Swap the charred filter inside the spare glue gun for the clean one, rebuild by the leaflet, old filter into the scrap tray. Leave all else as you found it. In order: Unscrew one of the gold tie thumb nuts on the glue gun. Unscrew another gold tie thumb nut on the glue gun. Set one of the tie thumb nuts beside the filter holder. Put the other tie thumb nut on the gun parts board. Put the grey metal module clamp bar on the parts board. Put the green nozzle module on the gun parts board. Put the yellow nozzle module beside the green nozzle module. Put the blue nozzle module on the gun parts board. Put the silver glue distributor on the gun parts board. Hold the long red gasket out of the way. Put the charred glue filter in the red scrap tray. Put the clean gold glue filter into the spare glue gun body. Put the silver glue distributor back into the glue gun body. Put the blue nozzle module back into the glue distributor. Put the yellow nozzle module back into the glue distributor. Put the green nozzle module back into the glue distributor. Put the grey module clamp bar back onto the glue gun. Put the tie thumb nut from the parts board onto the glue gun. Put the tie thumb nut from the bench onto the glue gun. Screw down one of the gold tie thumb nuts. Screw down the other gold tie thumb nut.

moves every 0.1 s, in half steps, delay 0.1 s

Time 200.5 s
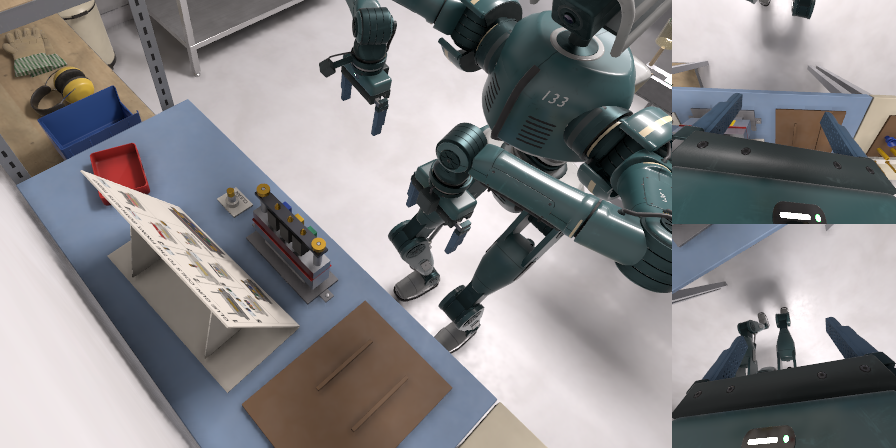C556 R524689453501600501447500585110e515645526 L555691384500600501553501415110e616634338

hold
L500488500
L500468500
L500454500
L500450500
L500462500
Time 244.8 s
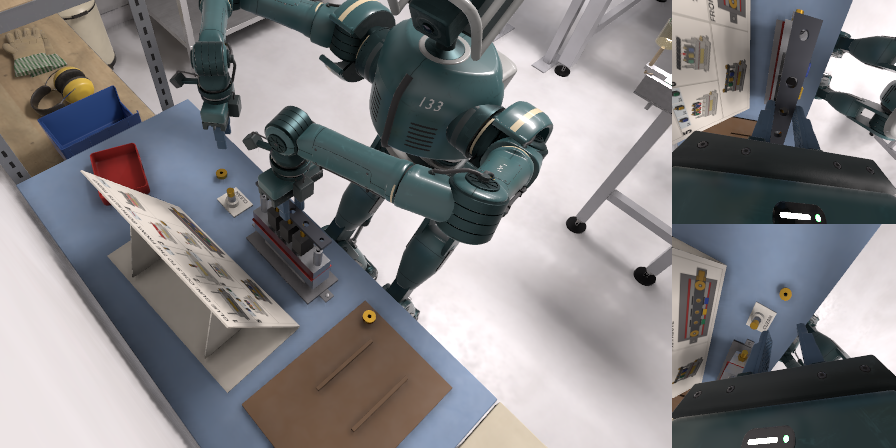C556 R449709448500600500506500600036e445662523 L492691389500600500574500568026e558635354

R501500498 L559472420
L563488413
L564498411
L563510413e581518469
L565520416e580522473
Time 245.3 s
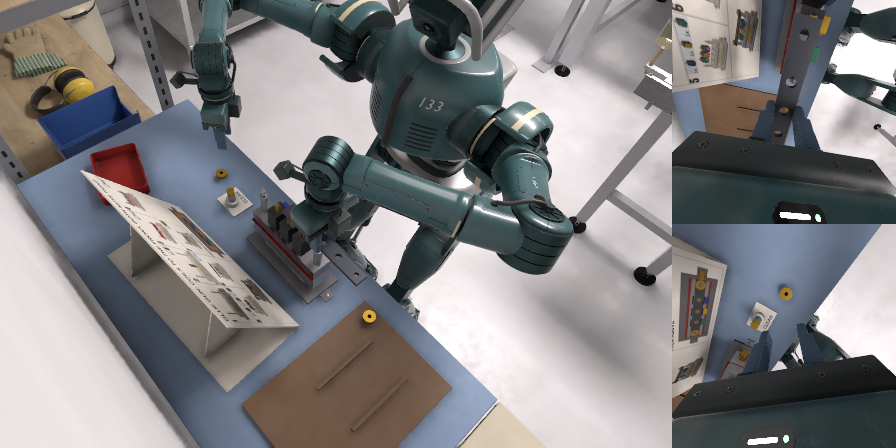C556 R449709448500600500506500600036e445662522 L506688368500600500574500568026e576638345

L562528417e574526478
L560536418
L557548422
L555558425
L550566434
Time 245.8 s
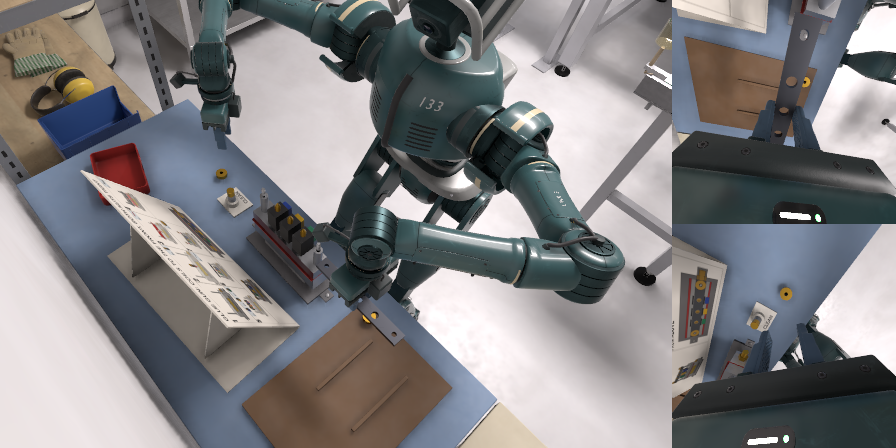C556 R449709448500600500506500600036e445662522 L523699345500600500574500568026e596646339

L544576441
L537586451
L529592461e522534497
L519596473e509528497
L512594483e499530496
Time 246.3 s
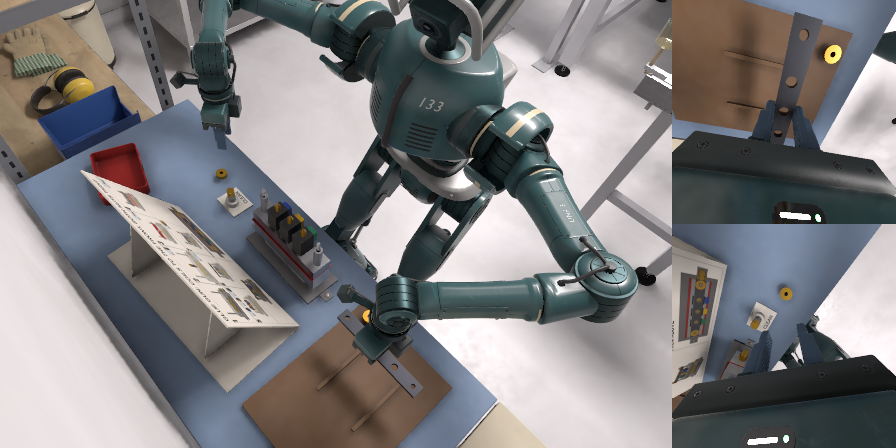C556 R449709448500600500506500600036e445662522 L533725331500600500574500568026e607659337

L506578494e495524496
L503556499
L500534500
L500520500
L500508500
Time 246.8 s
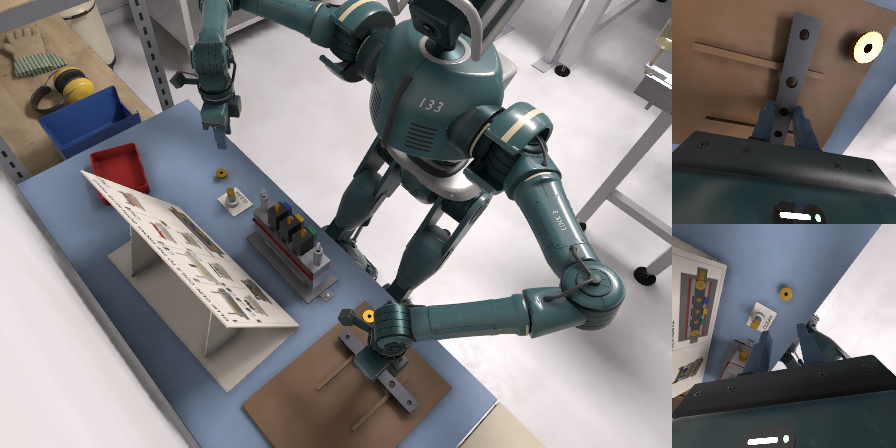C556 R449709448500600500506500600036e445662522 L534739329500600500574500568026e606663336

hold
hold
L500498500
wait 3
L500500500500500500510
L500500500500500500507
hold
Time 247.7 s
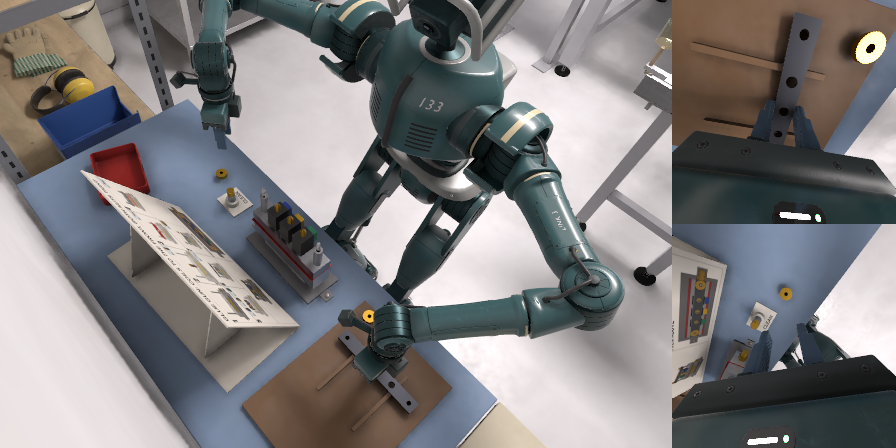C556 R449709448500600500506500600036e445662522 L534740329500600500574500568032e606664336

hold
L499492502500500500511
L496472507
L488450519500500500529
L475434538
L462424553
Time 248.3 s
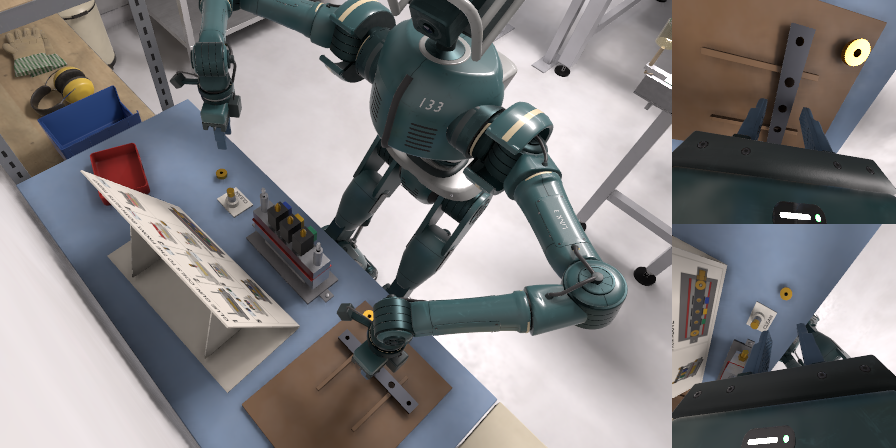C556 R449709448500600500506500600036e445662522 L532732332500600500573500568056e605660336

L456426564
L452432571e453460504
L449436574500498500500e445456508
L448440576
L446446577
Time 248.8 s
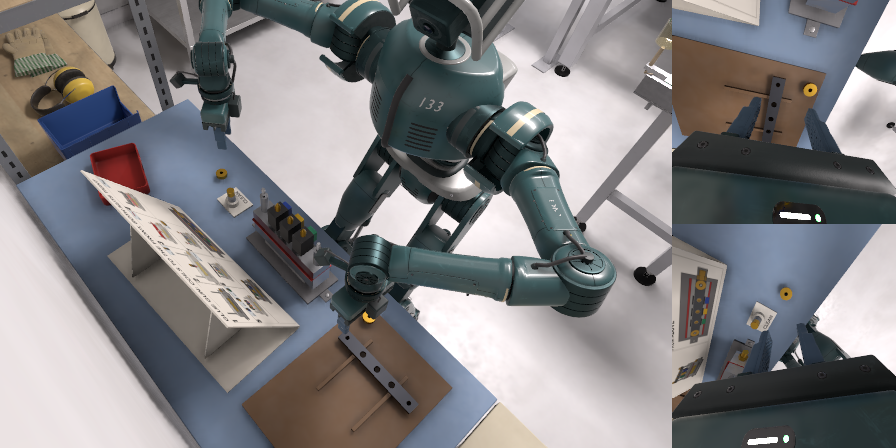C556 R449709448500600500506500600036e445662522 L520713351500600499573500568062e592650338

L445450581
L444454583
L443460585e426466529
L441470586e421468536
L445488581e426480535
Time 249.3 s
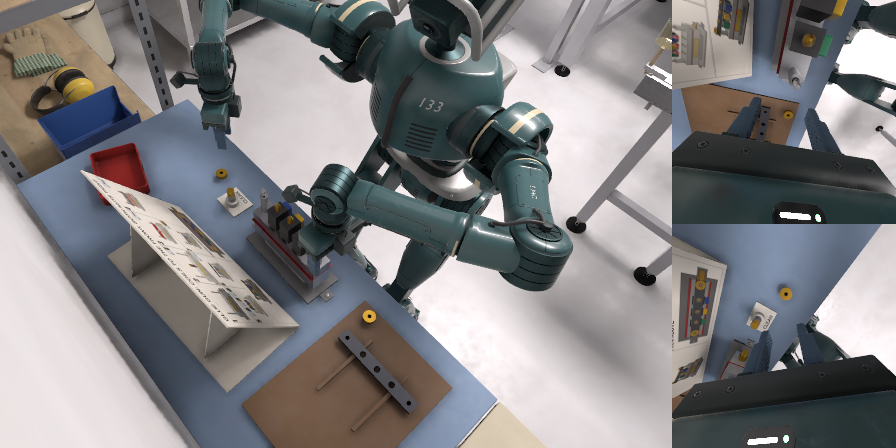C556 R449709448500600500506500600036e445662522 L505700374500600500573500568062e571641345

L454514565
L469536545
L484552522
L496554505
L501542498
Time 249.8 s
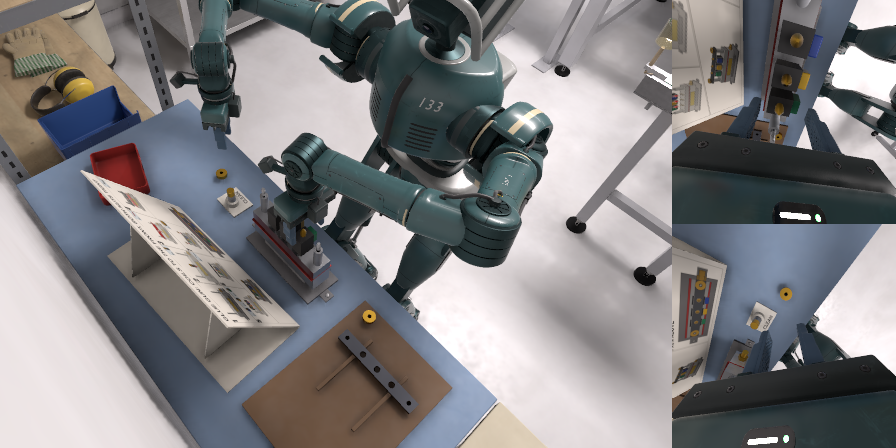C556 R449709448500600500506500600036e445662522 L496708387501600500573500568062e560644349

L500526500499500502477
L500512500
L500504500
L501502498
hold
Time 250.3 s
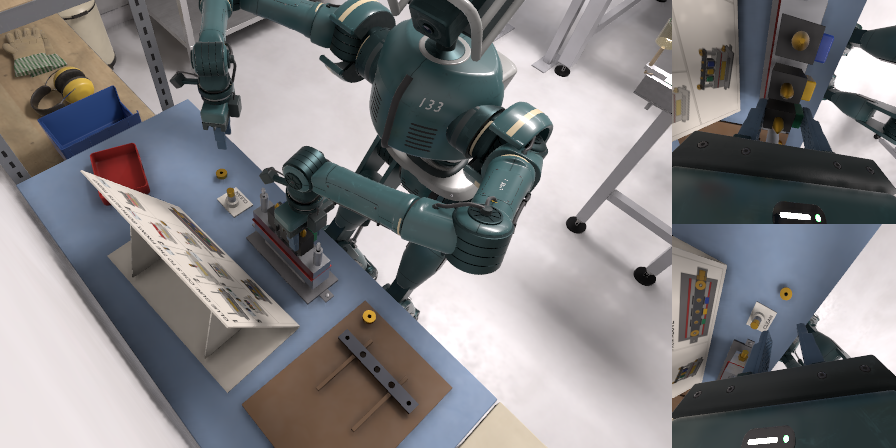C556 R449709448500600500506500600036e445662522 L496713387500600499573500568046e560646349

hold
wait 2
L500466500
L501428498
L506406494e520456509
L517408487e528458505
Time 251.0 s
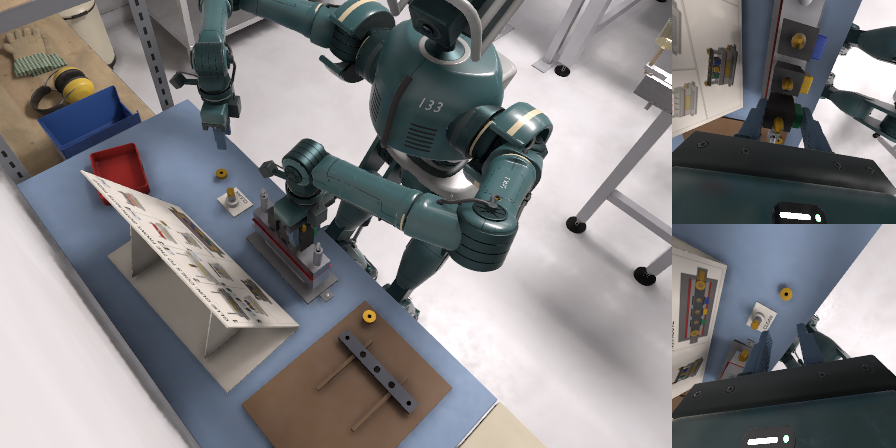C556 R449709448500600500506500600036e445662522 L496705387500600500573501568046e561643349

L534420471e546470494
R500500500 L553440454e565484481
L566470439e578500472
L574496433501500498500e585514471
L574516433e587526471
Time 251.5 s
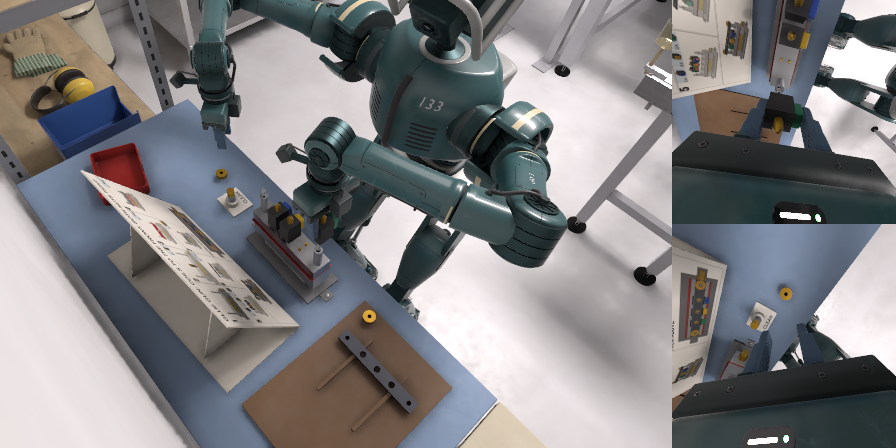C556 R449709448500600500506500600036e445662522 L507687377499600500573501568046e576636346

L573526435e586532475
L571536437e584536479
L571542437e583540484
L568546440e578540491
L565550441e576542497
